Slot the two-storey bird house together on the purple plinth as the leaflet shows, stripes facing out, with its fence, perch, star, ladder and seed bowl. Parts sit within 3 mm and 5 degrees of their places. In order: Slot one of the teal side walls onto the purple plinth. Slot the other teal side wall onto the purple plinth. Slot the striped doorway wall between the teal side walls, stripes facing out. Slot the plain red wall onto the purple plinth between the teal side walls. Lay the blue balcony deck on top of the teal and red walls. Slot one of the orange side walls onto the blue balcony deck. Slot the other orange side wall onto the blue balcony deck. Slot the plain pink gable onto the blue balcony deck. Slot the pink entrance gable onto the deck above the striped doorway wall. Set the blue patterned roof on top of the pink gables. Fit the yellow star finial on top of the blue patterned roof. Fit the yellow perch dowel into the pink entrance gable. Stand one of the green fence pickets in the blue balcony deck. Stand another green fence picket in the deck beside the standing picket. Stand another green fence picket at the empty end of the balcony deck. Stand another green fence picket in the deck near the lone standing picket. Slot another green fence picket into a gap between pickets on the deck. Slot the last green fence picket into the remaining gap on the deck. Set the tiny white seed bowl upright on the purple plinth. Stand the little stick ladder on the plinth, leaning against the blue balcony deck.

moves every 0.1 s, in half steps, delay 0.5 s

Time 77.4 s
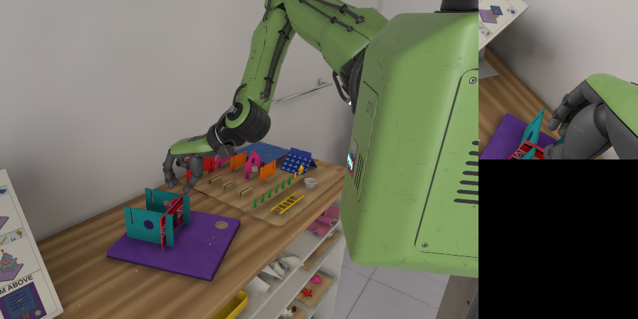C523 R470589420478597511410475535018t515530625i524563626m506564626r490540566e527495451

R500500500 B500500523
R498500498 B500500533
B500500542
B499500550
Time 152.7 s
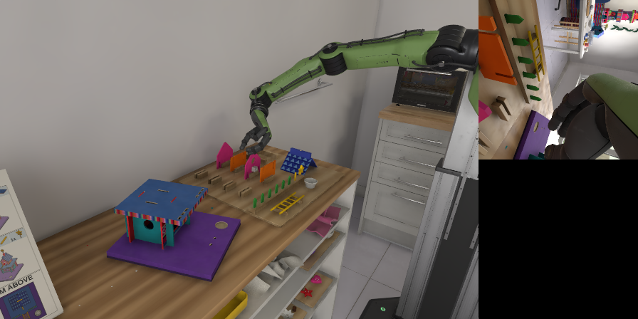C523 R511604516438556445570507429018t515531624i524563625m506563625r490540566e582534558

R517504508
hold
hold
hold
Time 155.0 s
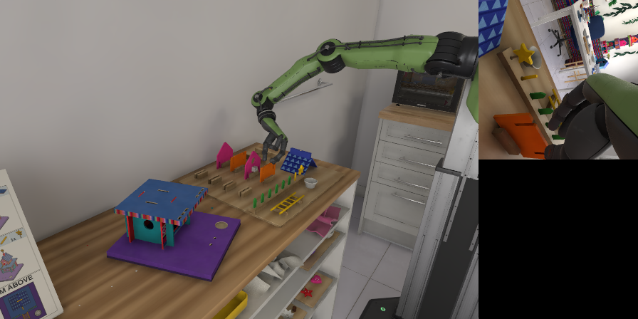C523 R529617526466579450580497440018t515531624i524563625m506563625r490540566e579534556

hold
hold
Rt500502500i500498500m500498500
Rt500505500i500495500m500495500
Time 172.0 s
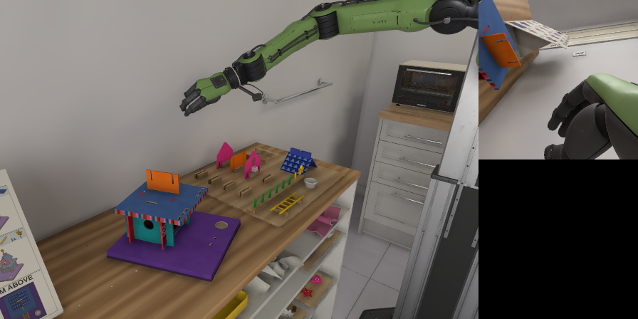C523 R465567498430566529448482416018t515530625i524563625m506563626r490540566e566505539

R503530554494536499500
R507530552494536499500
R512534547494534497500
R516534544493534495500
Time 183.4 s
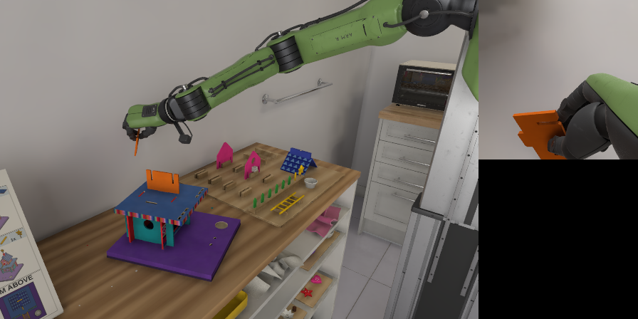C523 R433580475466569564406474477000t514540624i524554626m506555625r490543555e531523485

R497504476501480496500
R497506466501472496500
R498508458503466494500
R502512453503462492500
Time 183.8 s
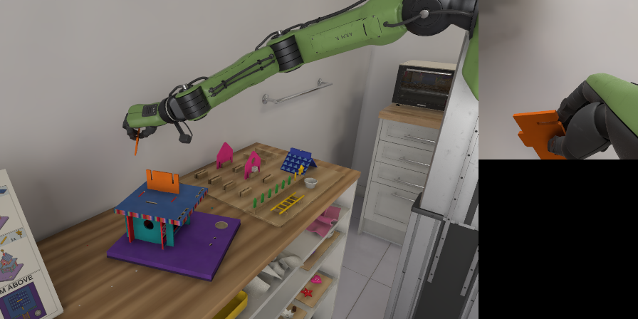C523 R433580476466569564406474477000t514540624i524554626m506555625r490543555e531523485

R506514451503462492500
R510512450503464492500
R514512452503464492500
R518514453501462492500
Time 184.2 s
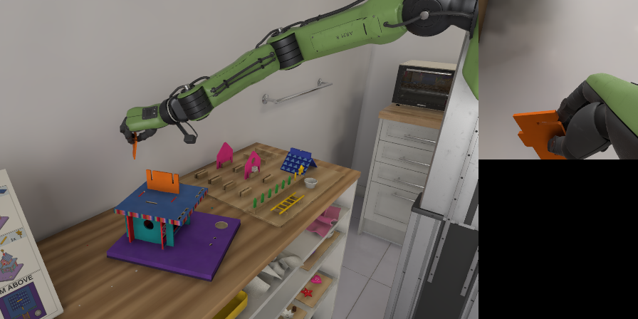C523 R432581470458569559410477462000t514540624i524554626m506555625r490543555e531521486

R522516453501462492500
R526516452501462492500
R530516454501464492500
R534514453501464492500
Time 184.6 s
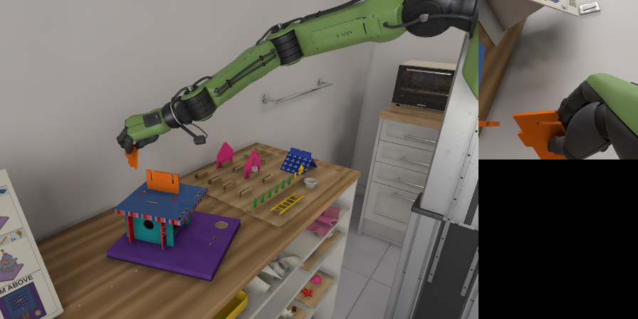C523 R433584459447570547423483438000t514540624i524554626m506555625r490543555e531519487

R538514455501462490500
R541514456499462490500
R543514460499464490500
R536510471499472492500
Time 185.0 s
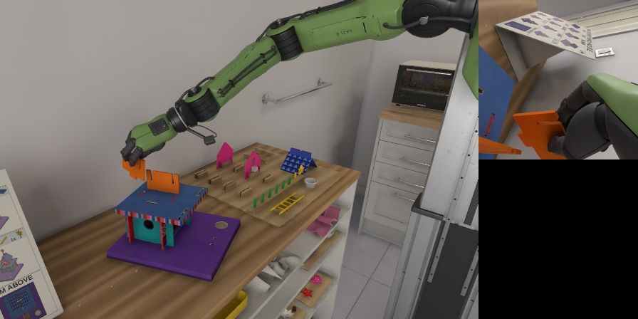C523 R437588448440573532443489419000t514540624i524554626m506555625r490543555e531516488

R526506480499482494500
R513502490500492498500
hold
hold
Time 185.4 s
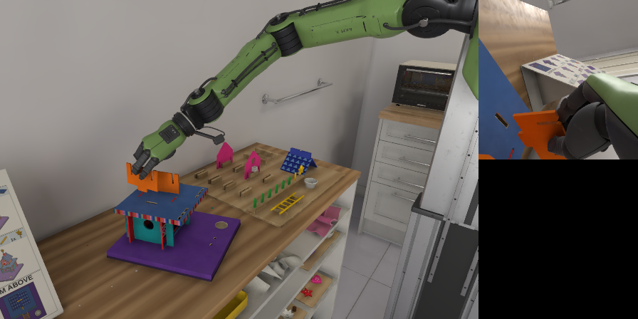C523 R446591438438577515467492406000t514540624i524554626m506555625r490543555e531513488

hold
R500500502
R501502504498500500500
hold
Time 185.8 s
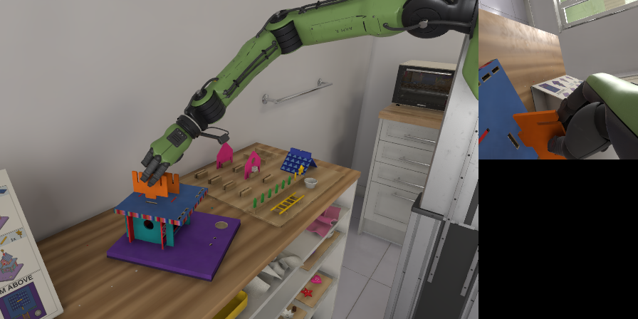C523 R450593434440579508478493403000t514540624i524554626m506555625r490543555e530511488

hold
R500498500
hold
R500500500
R500510500e500510500
R500524500e498524500
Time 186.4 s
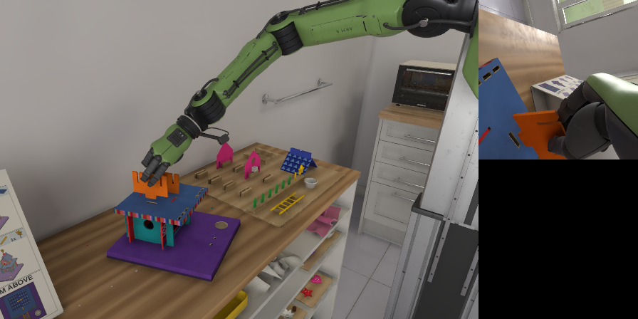C523 R450593434440579508477492403000t514540624i524554626m506555625r490543555e531512489

R500532500e498532500
R500528498e498528500
R500516498e498514500
hold
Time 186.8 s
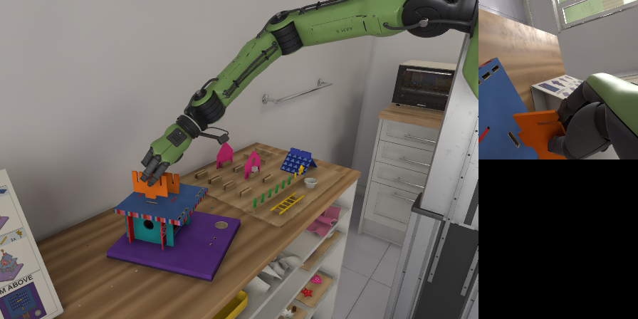C523 R450593434440579508477492403000t514540624i524554626m506555625r490543555e531512489

hold
hold
Rt503510497m500494498
Rt502508497i499495498m500495498
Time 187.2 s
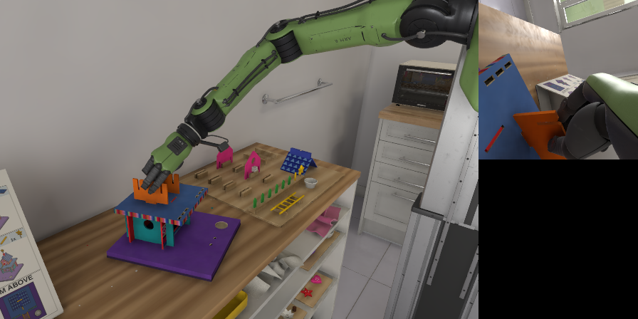C523 R450599434440579508477492403000t514540624i524554626m506555625r490543555e531518489

Rt501503499i500498499m500498499
Rt499500500i500501500m500501500
Rt500499500i500502500m500503500
Rt500497500i500503500m500504500
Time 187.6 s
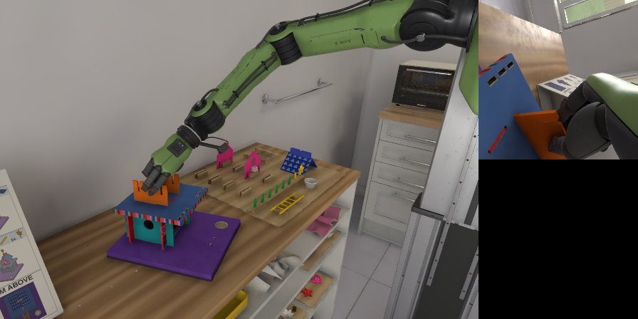C523 R450599434440579508477492403000t514540624i524554625m506555625r490543555e530518489

Rt500496500i500504500m499504500
Rt501493500i500507500m500506500r500498504
Rm500505500r500497506
Rr500498508
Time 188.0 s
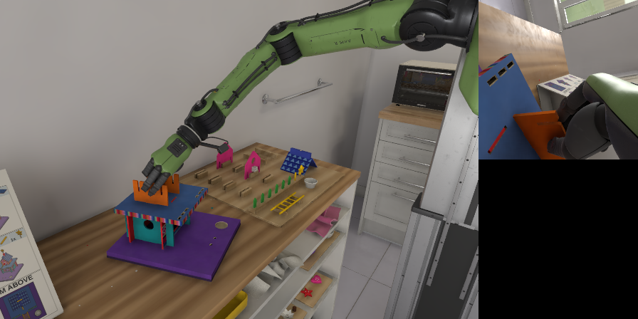C523 R450599434440579508477492403002t514538624i524555625m507555626r490543555e530518489

hold
Rr500500504
hold
Rr500500502
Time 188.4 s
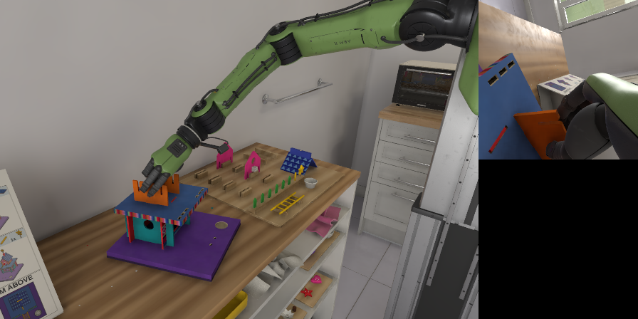C523 R450599434440579508477492403013t514533624i524561625m506561625r490542558e531518489

hold
hold
R500496500
R500482500e500482500
R502468500e500466500
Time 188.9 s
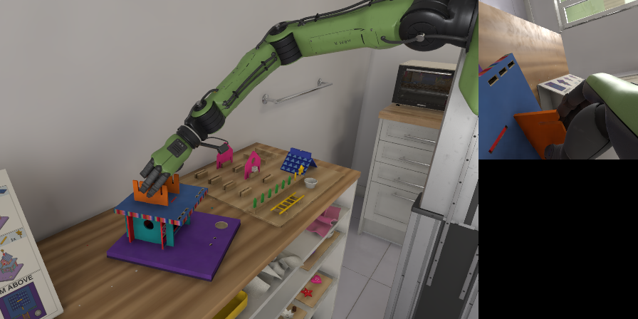C523 R450599434440579508477492403018t515531624i524563625m507563625r490540565e531518489

R502460500e500460500
R502464500e500464500
R502478500e500478500
hold
hold
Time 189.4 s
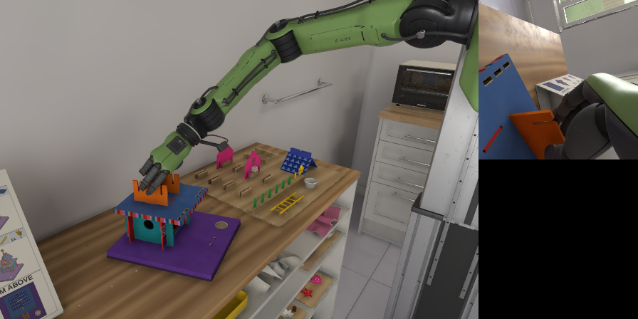C523 R450597434440579508477492403018t515531624i524563625m507563625r490540566e530517488

hold
hold
R500498500
R499494504497504492500
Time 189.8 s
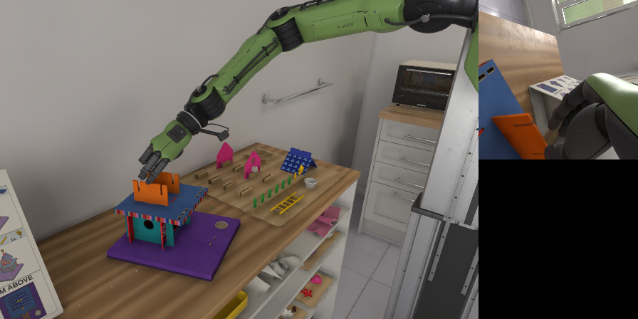C523 R450590434440579508477492403018t515531624i524563625m507563625r490540566e531510489

R495490511492506485500
R492486513487510478500
R490482515484514474500
R490480515484516472500
R490480515484518472500
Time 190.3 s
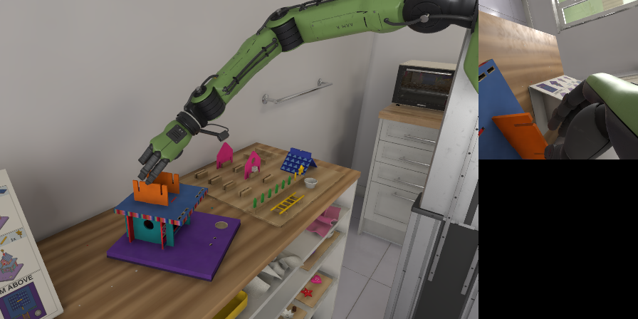C523 R450591434440579508477492403018t515531624i524563625m507563625r490540566e531510489

R490482517484520474500
R489482520485522476500
R485484522483524480500
R483484526482524484500
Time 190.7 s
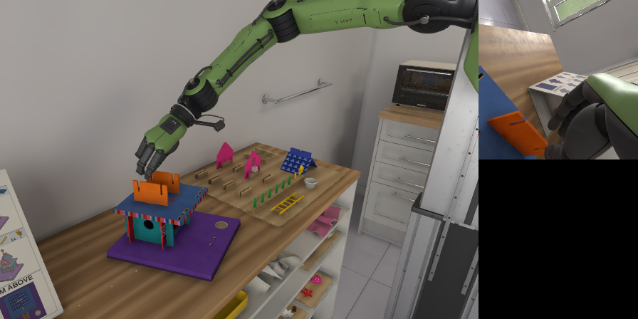C523 R449588437453588504469488406018t515531624i524563625m507563625r490540566e527503486

R484490532480526487500
R485496538481528490500
R485504542481530494500
R488512544481528496500
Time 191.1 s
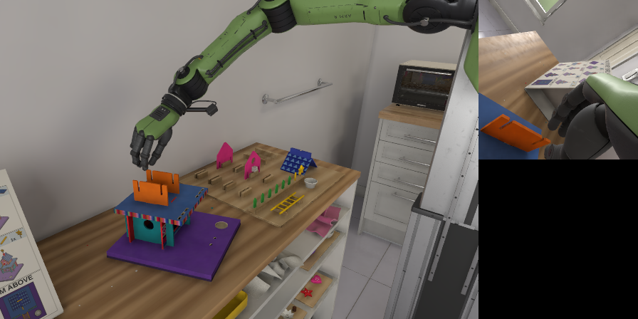C523 R447584441471596499453485413018t515531624i524563625m507563625r490540566e524497483

R492516533486522500500
R497516523490514501500
R499508510496508501500
R500502502
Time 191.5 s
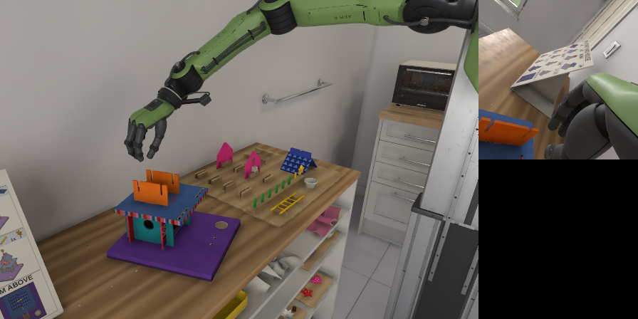C523 R444582447481598490435479427018t515531624i524563625m507563625r490540566e525499484

R500500498
hold
B501500500
B510500500
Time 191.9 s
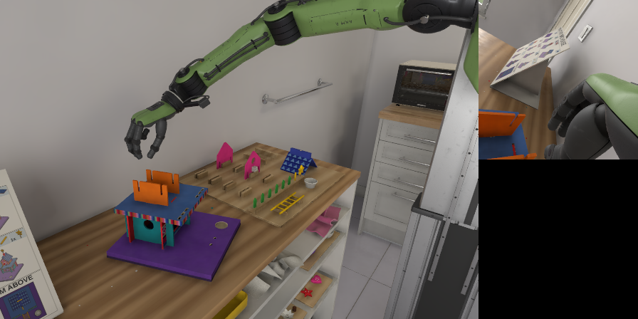C523 R442585454480596482424473441018t515531624i524563625m507563625r490540566e529506488

B524500500
R497502494500500500500 B534500501
R492504489 B535500501
B525500501
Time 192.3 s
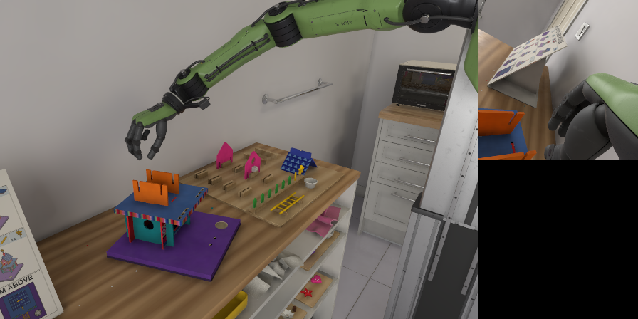C523 R442586454480596482423473442018t515531624i524563625m507563625r490540566e529507488

B511500498
B501500489
B498500475
R505496507 B499500460
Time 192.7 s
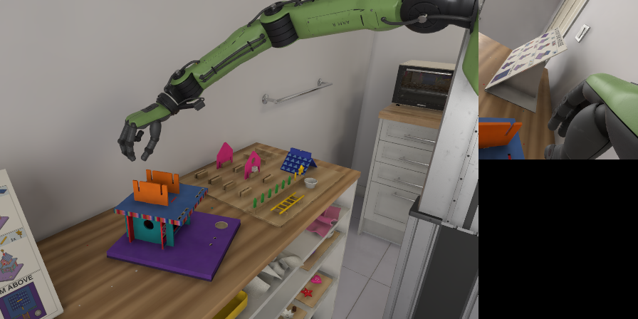C523 R437585448479596482423472442018t515531624i524563625m507563625r490540566e524507481

B500500448
R496504497 B500500438
B500500431
R505498507 B500500427
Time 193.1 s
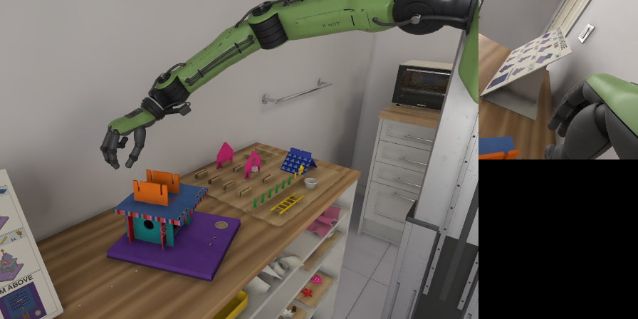C523 R433586443479596483423473443018t515531624i524563625m507563625r490540566e521507477

B500500426
B500500428
B500500434
B500500443
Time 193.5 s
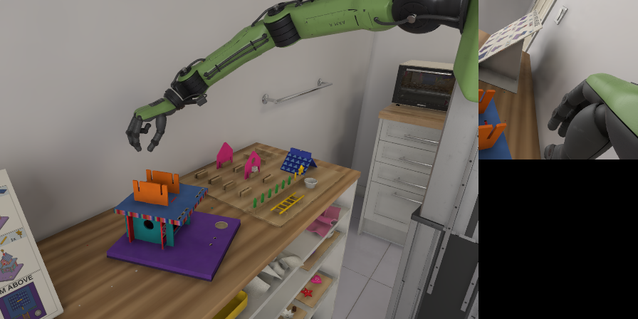C523 R440586472477596486415473455018t515531624i524563625m507563625r490540566e531507492

B500500453
R500498498 B500500466
R499498496 B500500480
R497500494
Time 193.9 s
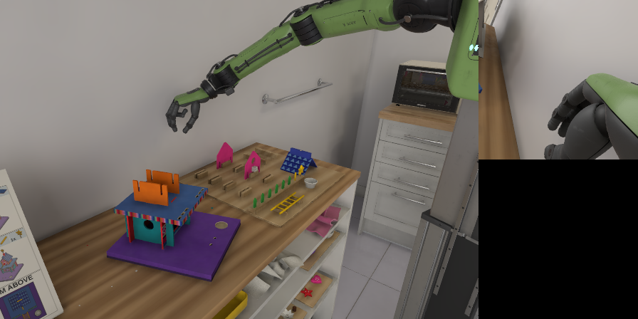C523 R458586514474596491407473475018t515531624i524563625m507563625r490540566e551507512

R495500493
hold
hold
hold
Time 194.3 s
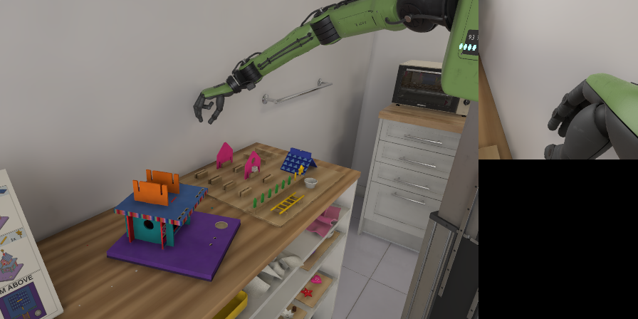C523 R475586538473596494405473488018t515531624i524563625m507563625r490540566e567507522

R505502507494506499500
R510504513486514498500
R513506519480520499500
R515508522478524499500
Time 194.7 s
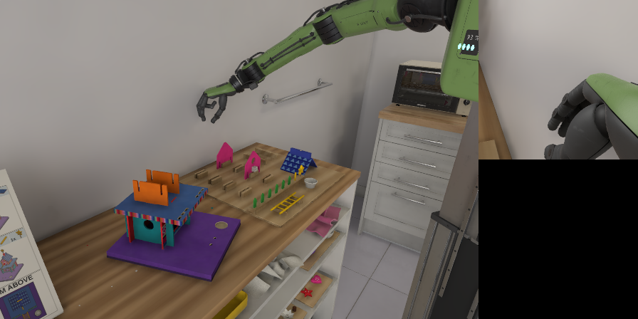C523 R475586538473596495404473489018t515531624i524563625m507563625r490540566e568507523

R517508524475524497500
R519508524473526497500
R519508524473526497500
R519508524474526499500
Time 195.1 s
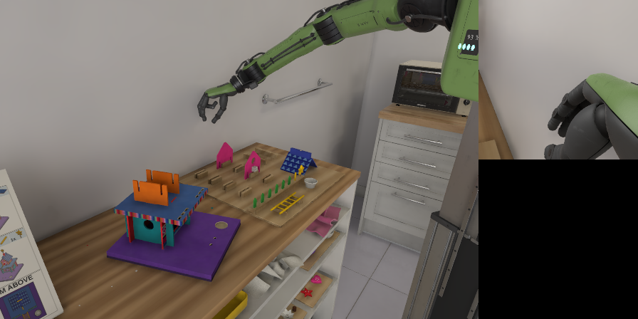C523 R477586540474596491404473495018t515531624i524563625m507563625r490540566e568508523

R519508524476526499500
R519508524476526499500
R521508523476524499500
R521508523476526499500
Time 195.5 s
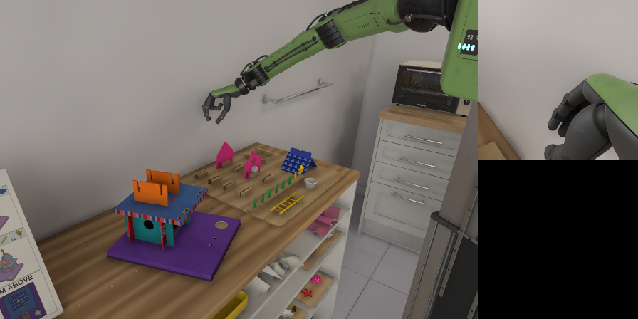C523 R480588544473594479405476518018t515531624i524563625m507563625r490540566e570510523

R521508523474526499500
R521508523476524499500
R517506518482520500500
R511504511488512500500
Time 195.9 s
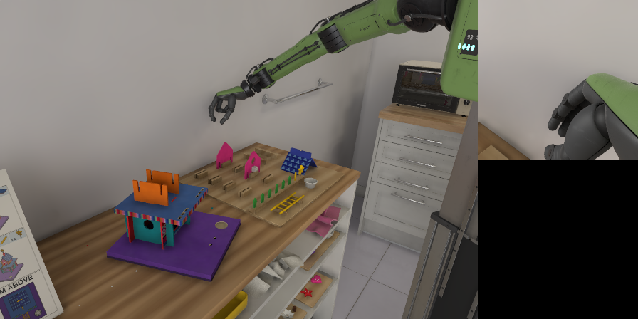C523 R484589549469589467410483540018t515531624i524563625m507563625r490540566e572514523

R507502505494506499500
hold
hold
hold
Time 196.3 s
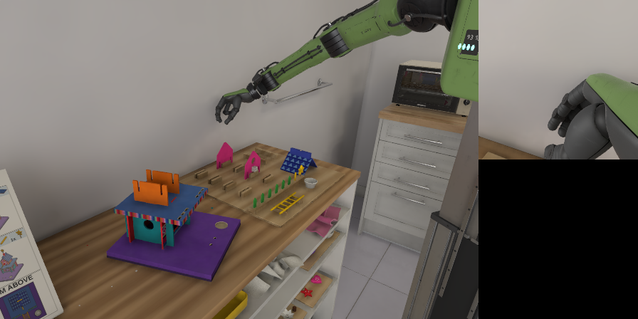C523 R488591554462582457419493558018t515531624i524563625m507563625r490540566e574517523

R500500498
R500510498e500510500
R500526500e500528500
R500542500e500542500
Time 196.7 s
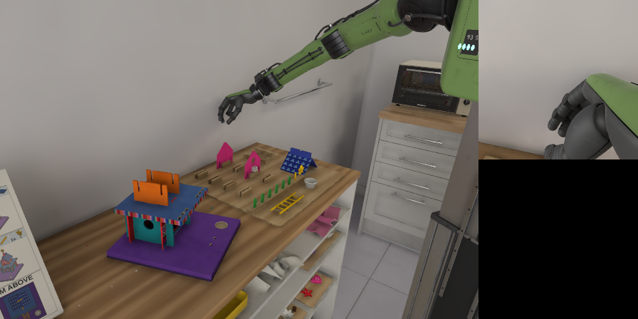C523 R489591556460579454423497563018t515531624i524563625m507563625r490540566e575517523

R498550502e502550500
R498552500e502552498
R498548500e502548500
R500536500e498540500
R498518500e498522500
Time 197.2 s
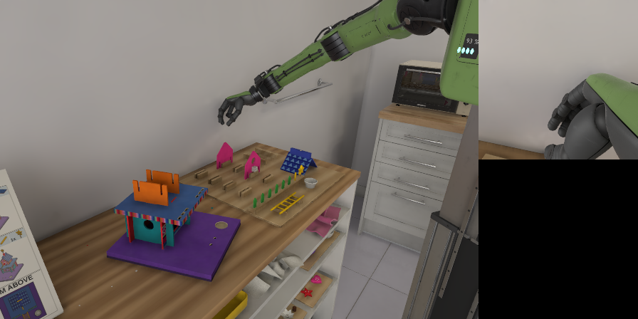C523 R490594556460579454422497563018t515531624i524563625m507563625r490540566e575520523

R500504500
hold
hold
hold
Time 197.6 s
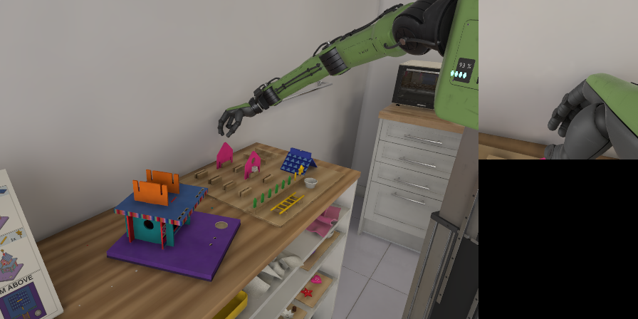C523 R489605556459579455423497563018t515531624i524563625m507563625r490540566e575531522

R500502500
R502504500
R504506501
hold
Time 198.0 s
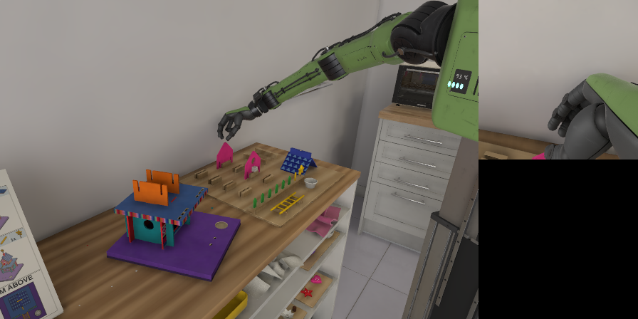C523 R489607556460579454422497563018t515531624i524563625m507563625r490540566e575533523

R502500500
R500500500500500500500
R500500500
hold
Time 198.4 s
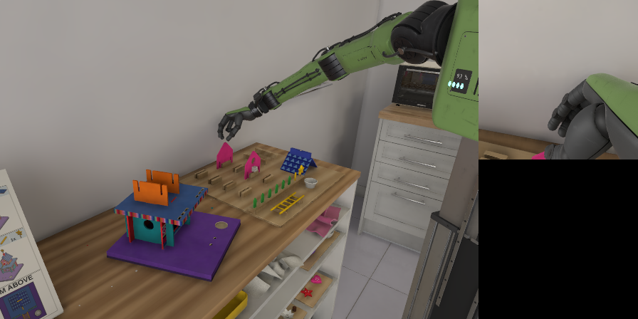C523 R489608556460579455423497563018t515531624i524563625m507563625r490540566e575534523

R500510500e500512500
R500526500e500528500
R500540500e500542500
R500544500e500544500
R500538500e500540500
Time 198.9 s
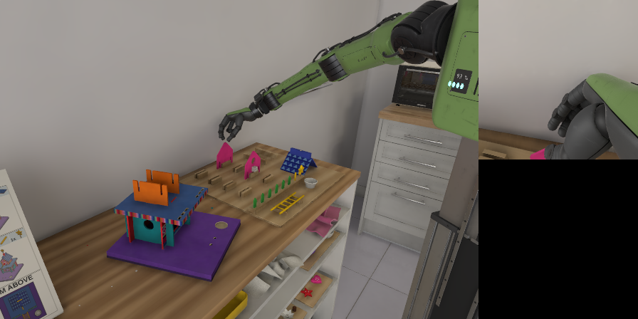C523 R490608556460579455423497563018t515531624i524563625m507563625r490540566e575534523

R500522500e500524500
hold
hold
hold
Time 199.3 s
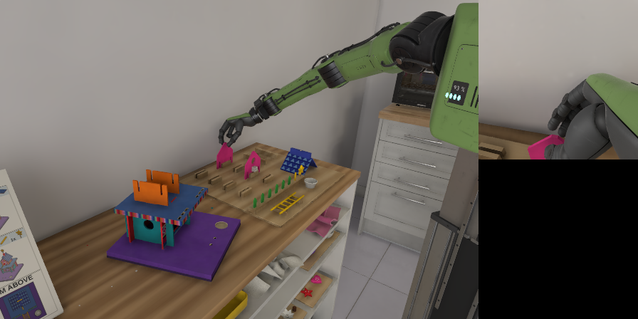C523 R490615556460579455423497563018t515531624i524563625m507563625r490540566e575539523

hold
hold
Rt500505500i500495500m500495500
R500500498
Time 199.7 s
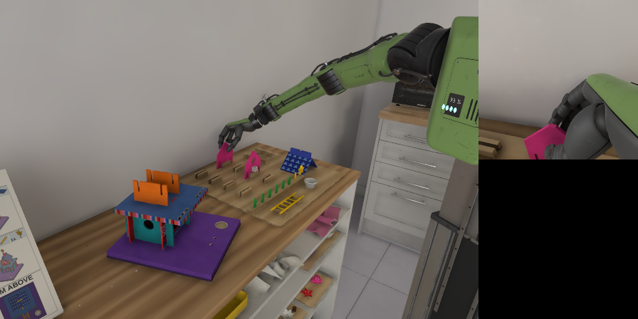C523 R490619556460579455423497563018t515531624i524563625m507563625r490540566e575545523

Rt500505500i500495500m500494500
Rt500504500i500495500m500494500
Rt500504500i500495500m500494500
Rt500504500i500494500m500494500
Rt500502500m500499500
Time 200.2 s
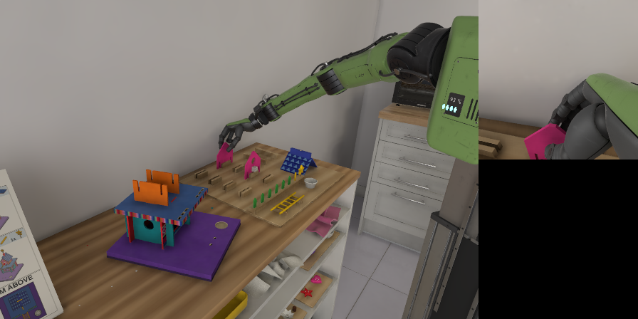C523 R490619556460579455423497563013t515533624i524561626m507561626r490540566e575545523

Rt500505498i499498499m499498498r500500499
Rt501510496i498497498m499496497r500500497
Rt501512495i498496497m499494496
Rm500494497r500500497
